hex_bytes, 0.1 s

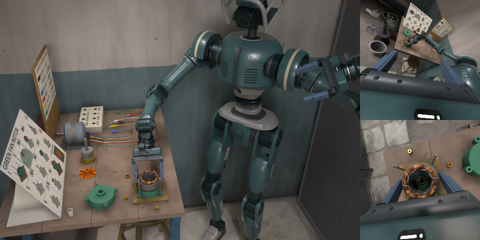R -122 904 1072, 7 87 -50, -99 0 -15, 92. L 396 468 1015, -89 43 17, -2 -40 92, 110. Base. Camera 973, 0 51 86, 100 0 0

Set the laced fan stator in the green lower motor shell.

8138017DF800800800422800800800800800800000800800800
